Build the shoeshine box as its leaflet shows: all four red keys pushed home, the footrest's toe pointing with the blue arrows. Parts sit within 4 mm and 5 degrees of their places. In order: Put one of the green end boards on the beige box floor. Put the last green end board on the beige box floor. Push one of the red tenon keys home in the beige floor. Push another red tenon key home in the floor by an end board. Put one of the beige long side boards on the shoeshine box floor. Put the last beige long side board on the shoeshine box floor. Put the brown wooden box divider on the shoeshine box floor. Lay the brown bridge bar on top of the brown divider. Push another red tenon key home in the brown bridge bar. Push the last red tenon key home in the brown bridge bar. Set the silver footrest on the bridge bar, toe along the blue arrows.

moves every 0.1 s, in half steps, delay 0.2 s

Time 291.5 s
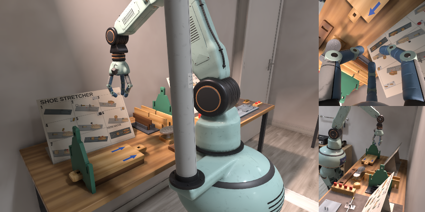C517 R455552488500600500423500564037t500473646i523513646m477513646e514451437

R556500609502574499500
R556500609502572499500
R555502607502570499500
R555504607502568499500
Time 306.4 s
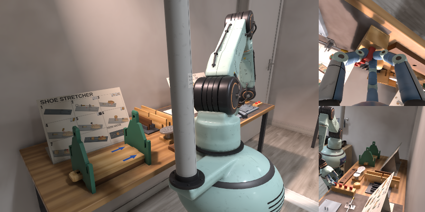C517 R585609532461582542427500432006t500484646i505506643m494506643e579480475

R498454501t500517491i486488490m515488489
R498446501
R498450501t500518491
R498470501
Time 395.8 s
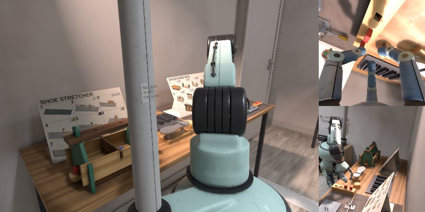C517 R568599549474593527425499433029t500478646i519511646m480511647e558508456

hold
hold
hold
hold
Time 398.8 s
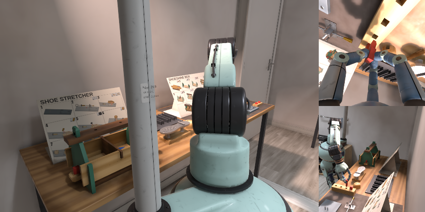C517 R568598550476593528425501434006t500485646i505507643m495507643e557505456

R463456469486512511500
R442444453477520516500
R427446441468526521500
R422452432459532525500
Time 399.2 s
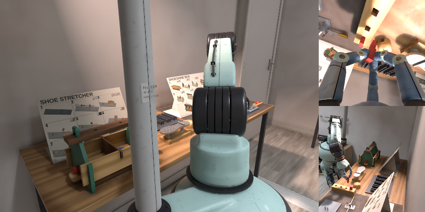C517 R560590544472593521420489441006t500485646i505507643m495507643e554497453

R420458429452536524500
R417464428446538523500
R416470427442538521500
R415474425440538517500
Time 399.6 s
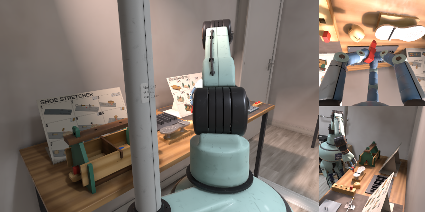C517 R542580528458591500412460473006t500485646i505507643m495507643e548489450

R416476427438536514500
R415478425436534510500
R416482427434532507500
R415484425434530502500
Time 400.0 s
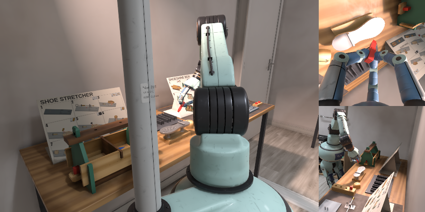C517 R523575511446580475416449520006t500485646i505507643m495507643e543486449

R413486424434528500500
R412486422438522498500
R415488425441518495500
R413492424445516493500
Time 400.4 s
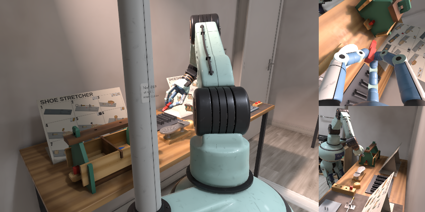C517 R504571494439564454424468557006t500485646i505507643m495507643e536485449

R415494428451512492500
R426496439461508493500
R448500456472506496500
R472500477483504499500
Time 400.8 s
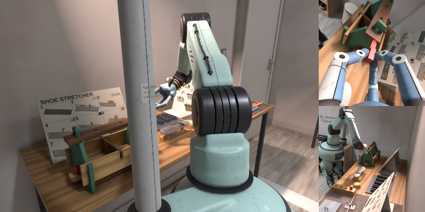C517 R486569479436548440429495571006t500485646i505507643m495507643e527484448

hold
hold
hold
R497514495501500497500
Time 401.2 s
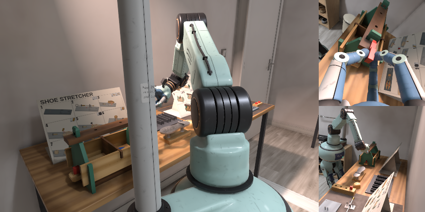C517 R482569476436544437431501572006t500485646i505507643m495507643e526484448

R495524487502500496500
R487518482
R483510482
R479504480
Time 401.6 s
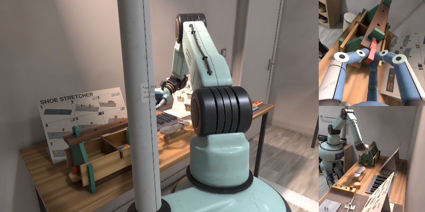C517 R481572473436546438431502572006t500485646i505507643m495507643e524484448

R480502482
R488500488
R496500498
hold
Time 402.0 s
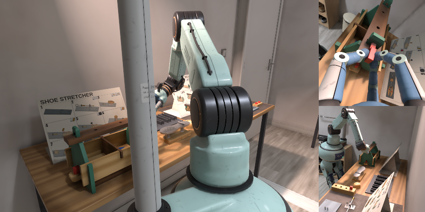C517 R477573470436546438431501572006t500485646i505507643m495507643e522482447

hold
Rt500519490i483487487m517487487
Rt500507497i494495496m506495496
Rt500499500i501500500m499500500
Rt500497500i503502500m497502500
Rt500496499i504502500m496502500
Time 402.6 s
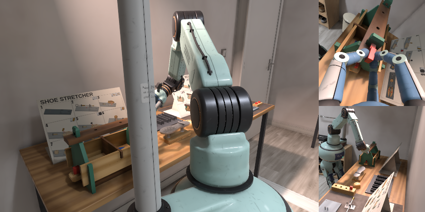C517 R477573470436546438431501572007t500485647i506508643m494508644e522482447

Rt500492500i509504502m489504502
Rt500492500i510503502m486504503
Rt500496500i510502502m484504504
Ri507501502m487503503
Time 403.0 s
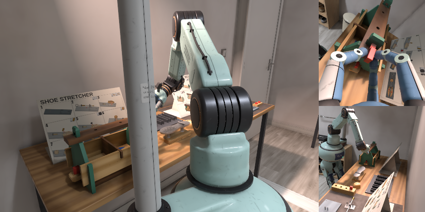C517 R477573470436546438431501572018t500478646i512510644m490510643e522482447

Rt500501500m495501501
R501500502499502498500m498501501
R514494512494506494500m502500500
R528488523488510488500t500505500i495497500m505498500
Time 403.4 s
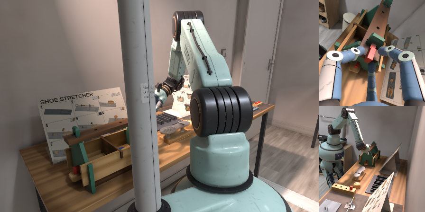C517 R477573470436546438431502572034t500476646i520512647m476513647e522482447

R529496522473522474500t500511500i491495500m511494500
R524508516460532461500i495497500m511494500
R515510510462530464500t500505500i495497500m505497500
R510508505473522474500i498499499m502499499
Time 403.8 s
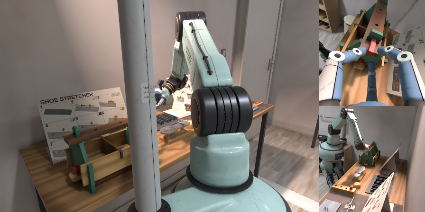C517 R482572474435546439443523579021t500483647i515509647m482510647e526484448

R507504503485514486500t500504498i493496497m505497497
R503502501t500500499i499499500m501500500
Rt500503499i496497498m505497498
Rt500506498i493496496m508495496
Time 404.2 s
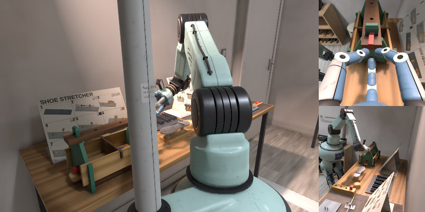C517 R484573475434546441460545580010t500487646i511506645m488507646e527484449

Rt500509496i488493493m512493493
R499498498i491495495
R498498497502498499500t500496502i505503503m495503503
R495500496t500495503
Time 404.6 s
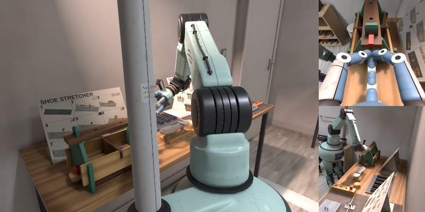C517 R484573475434546441460545580000t500492644i506503643m494503643e527484448

R494500494i505503503
R492498491
R488498488500498500500
R486500488
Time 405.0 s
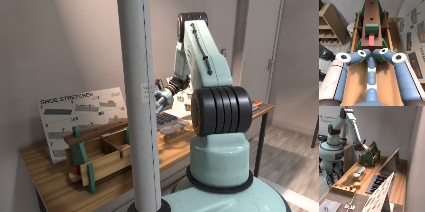C517 R483573474435547441459545580009t500487647i511506646m489506646e526483448

R484500489
R487500489
R489500490
R494500494
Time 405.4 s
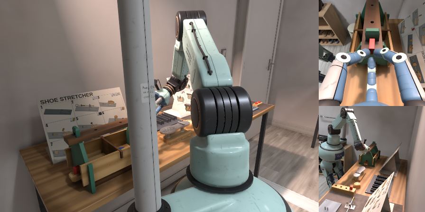C517 R480573471435547440459545579010t500487647i511506646m489506646e524482447

hold
hold
R515498514504500502500t500494500i505503500m495503500
R533496532512498504500t500490500i509505500m492505500
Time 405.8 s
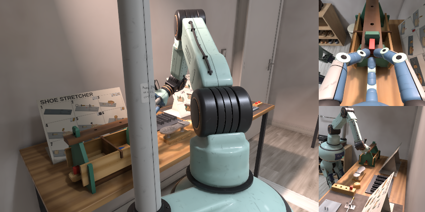C517 R479573470435547440459545579010t500487647i511506646m489506646e524481446

R554500551527492510500
R569506568543486514500
R578510579553482515500
R580514583560478515500
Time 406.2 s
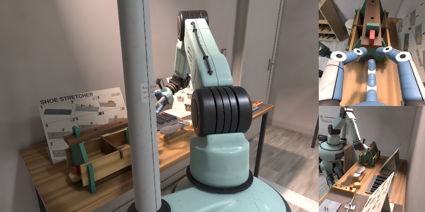C517 R488573479435552445453530583027t500478647i519510646m482510646e530483448

R579518585567474514500
R575520583567472511500
R572520578567468507500
R570520577568466504500
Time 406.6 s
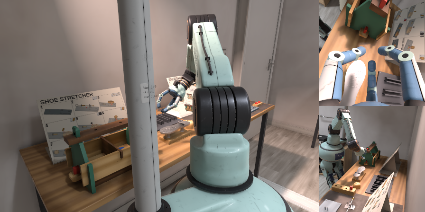C517 R506577498437567461437486577029t500477647i520511646m481511646e538487450

R567520577568464501500
R566522575566462498500
R565522573566458493500
R565524573563458488500
